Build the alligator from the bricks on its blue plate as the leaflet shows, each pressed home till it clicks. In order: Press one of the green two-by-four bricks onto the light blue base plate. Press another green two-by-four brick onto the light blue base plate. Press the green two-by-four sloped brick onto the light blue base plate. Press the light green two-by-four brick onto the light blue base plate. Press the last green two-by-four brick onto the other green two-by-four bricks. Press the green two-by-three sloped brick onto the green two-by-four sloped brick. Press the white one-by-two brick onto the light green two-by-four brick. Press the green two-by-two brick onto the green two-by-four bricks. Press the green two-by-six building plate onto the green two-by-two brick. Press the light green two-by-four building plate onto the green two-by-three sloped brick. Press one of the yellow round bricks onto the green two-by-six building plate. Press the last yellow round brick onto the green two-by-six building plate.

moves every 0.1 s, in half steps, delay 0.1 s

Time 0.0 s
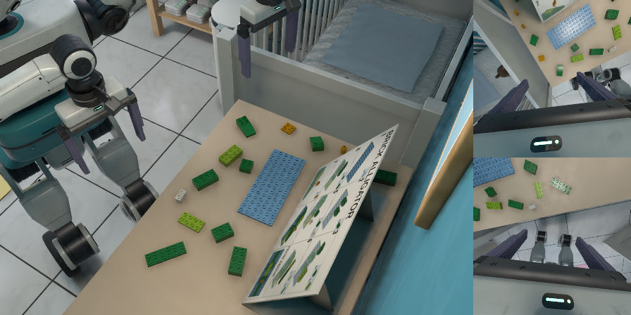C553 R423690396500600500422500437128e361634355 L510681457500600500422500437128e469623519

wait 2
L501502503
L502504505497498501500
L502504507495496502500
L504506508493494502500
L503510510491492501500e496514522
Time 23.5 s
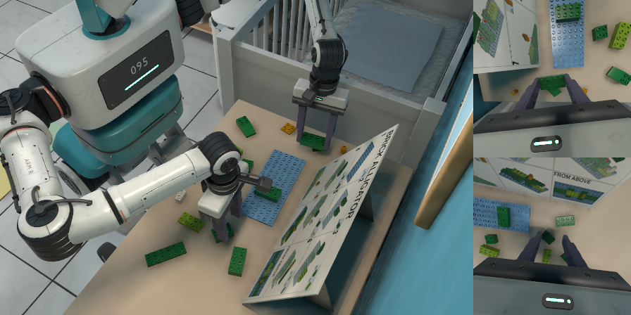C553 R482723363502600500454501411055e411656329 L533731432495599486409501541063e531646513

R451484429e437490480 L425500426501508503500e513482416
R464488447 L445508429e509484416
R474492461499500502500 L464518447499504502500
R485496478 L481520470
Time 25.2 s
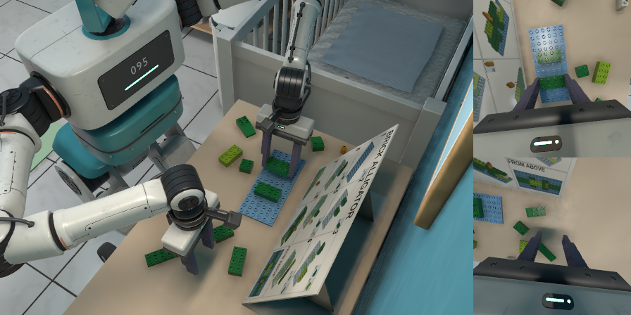C553 R471719347501600500454500411055e398655325 L515736416493599487411500546063e534645494

L502536501
L500526500
L500512500
L500506500
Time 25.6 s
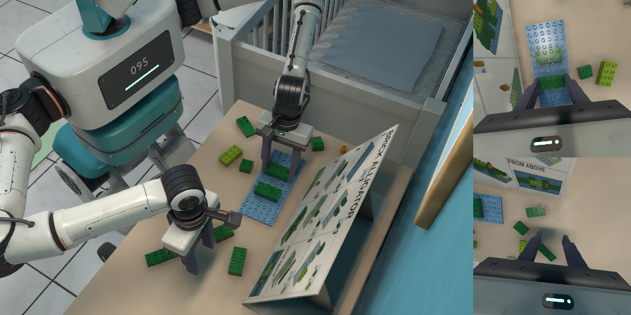C553 R471719347501600500454500411055e398655325 L516741416493599487411500546063e534647493

L500506500
hold
hold
L498514499
L498522499
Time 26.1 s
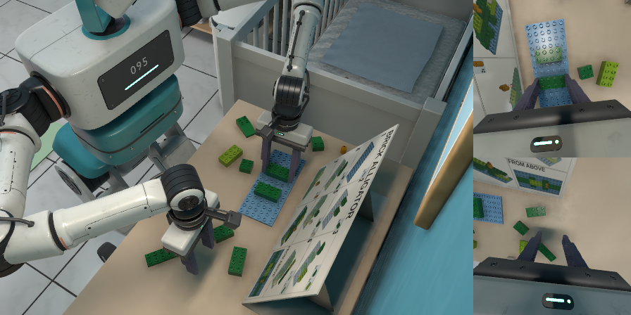C553 R470719347501600500454500411055e398655325 L516741416493599486411500546063e534648493

L498530499
L498536499
L498538499
hold
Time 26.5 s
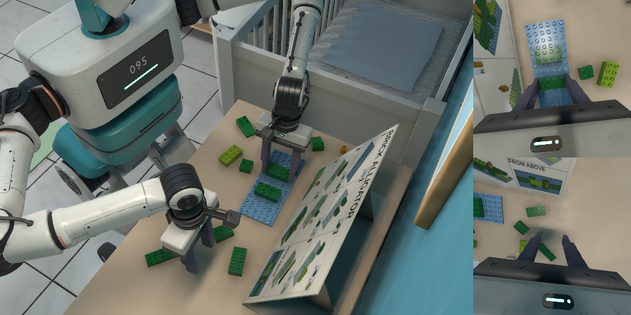C553 R470719347501600500454500411055e398655325 L516742415493599486411500546064e535648493

hold
L498516499e499496491
L498504499502500501523
L498500499
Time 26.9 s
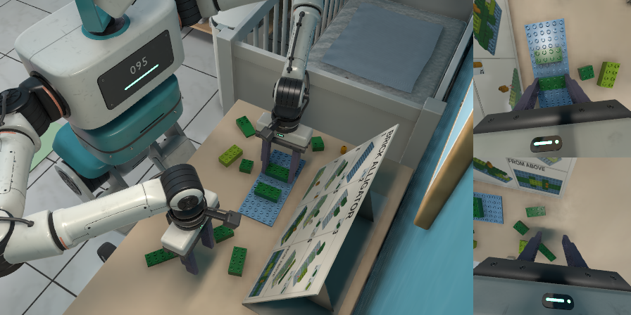C553 R470719347501600500454500411055e398655325 L516742415493599487411500546063e534647492

L499500502500500500500
hold
L500500500
hold
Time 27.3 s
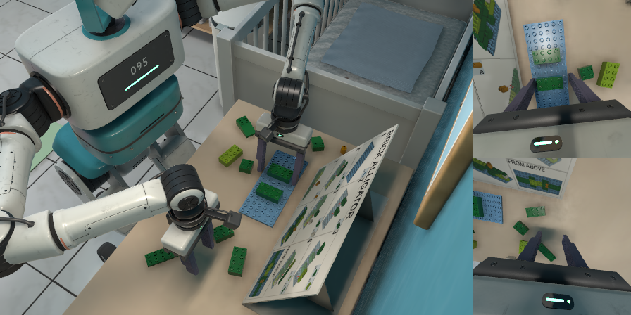C553 R471719347501600500454500411055e398655325 L515742415493599487411500546086e534647492

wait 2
L500490500
L500478500
L500470500508500496500
L502472501515500493460
